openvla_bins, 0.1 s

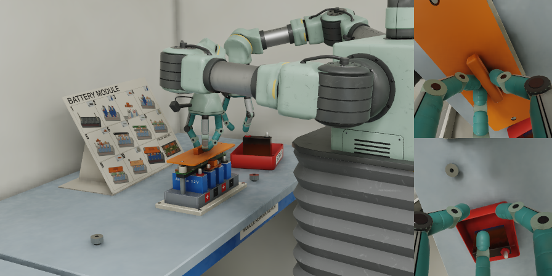R 100 -37 1790, 2 97 23, -44 -19 87, 37, tips 0 -27 146, 23 13 146, -23 13 147. L -8 22 1594, -4 96 27, -87 -17 47, 9, tips 0 17 146, 6 -8 143, -6 -8 143. Base. Camera 1392, -2 -97 -23

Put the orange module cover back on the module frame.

128 128 128 128 128 128 67 128 128 128 128 128 128 128 128 128 128 130 128 128 128 128 0 128 128 128 128 128 128 128 128 128 128 128 128
